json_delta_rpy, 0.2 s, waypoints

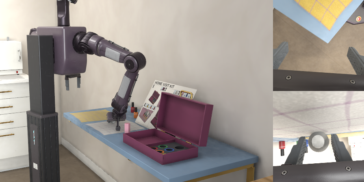R 287 -165 24, 43 75 -50, -87 50 0, 46. L 296 270 181, 0 0 -100, -96 -27 0, 110. Base. Camera -1158 -1817 607, 70 70 -18, 71 -71 0

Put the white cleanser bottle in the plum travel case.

{"right": {"position": {"x": -0.5, "y": -0.9, "z": 0.5}, "rotation": {"roll": -0.2, "pitch": -0.1, "yaw": 0.0}, "grip": 0.06}, "left": {"position": {"x": 0.1, "y": 0.2, "z": -0.5}, "rotation": {"roll": 0.2, "pitch": 0.1, "yaw": -0.4}}, "base": {"forward": -0.2, "left": 0.0, "turn_left": 0.0}}
